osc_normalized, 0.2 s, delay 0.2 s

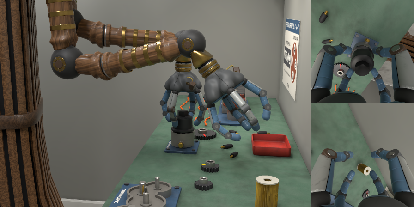R 618 -550 188, 53 -30 -79, -15 -95 27, 79, tips 0 -50 179, 49 0 179, 0 49 179, -49 0 179. L 513 -161 112, 0 1 -100, -66 -75 -1, 90, tips 0 55 178, 55 0 179, 0 -55 179, -54 1 179. Base. Camera 174 -1655 500, 15 97 -21, 99 -16 0

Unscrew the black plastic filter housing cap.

[0.000, 0.000, 0.000, 0.000, 0.000, 0.000, 0.19, 0.000, 0.000, 0.000, 0.000, 0.000, 0.000, 0.000, 0.000, 0.000, 0.000, 0.000, 0.000, 0.000, 0.000, -0.002, 0.002, -0.002, -0.640, 0.08, 0.000, 0.000, 0.000, 0.000, 0.000, 0.000, 0.000, 0.000, 0.000, 0.000, 0.000, 0.000, 0.000, 0.000, 0.000]
